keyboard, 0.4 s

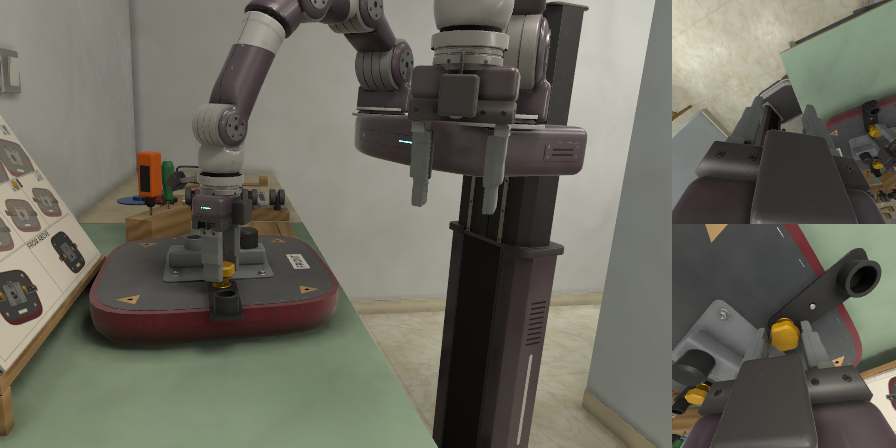R -171 261 762, 0 100 0, -24 0 -97, 47. L 122 83 491, 0 100 0, -93 0 37, 58. Base. Camera 1156, 1 23 97, 100 -4 0

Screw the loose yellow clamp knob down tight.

R> q37 x7
